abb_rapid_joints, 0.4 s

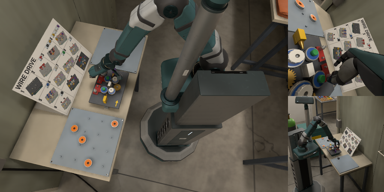R joints -83 35 120 -15 -26, 126 527 956, 28 7 -96, -24 97 0, 25, tips 15 18 125, 15 72 125, 7 44 74. Torso joints 728. Base. Camera -368 330 1827, 39 -5 -92, -2 -100 5
MoveAbsJ [-83.0,35.5,119.8,-15.2,-26.4], vmax, fine, tool0;
g_MoveTo 25.2;
Set_thumb [15.1,17.5,124.9];
Set_index [15.5,71.6,125.3];
Set_middle [6.6,43.9,74.0];
Set_torso [728.3];
Set_base [0.0,0.0,0.0];

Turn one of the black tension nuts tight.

MoveAbsJ [-80.1,34.0,123.0,-17.0,-26.2], vmax, fine, tool0;
g_MoveTo 19.2;
Set_thumb [16.3,24.0,124.2];
Set_index [15.4,71.7,125.3];
Set_middle [6.6,43.9,74.1];
Set_base [-0.2,0.0,0.1];
